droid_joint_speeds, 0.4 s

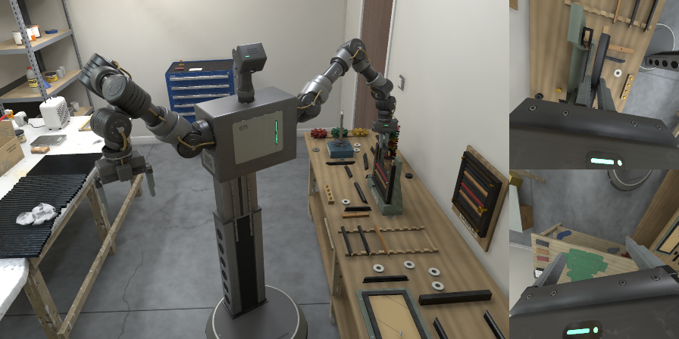R joints -5 140 7 97 -81 49 107, 378 -538 1450, 0 0 -100, 0 100 0, 110. L joints 33 124 -95 99 -20 29 -131, 97 724 1128, 18 -11 -98, -50 -87 0, 13. Torso joints 937. Base. Camera 1284 -655 2001, -76 42 -49, 50 86 -5

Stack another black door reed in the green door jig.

[0.01, -0.01, -0.01, 0.00, 0.00, 0.00, -0.01, 0.00, 0.03, -0.19, -0.12, -0.31, 0.07, 0.11, -0.05, 1.00, 0.000, 0.000, 0.000, 0.000]
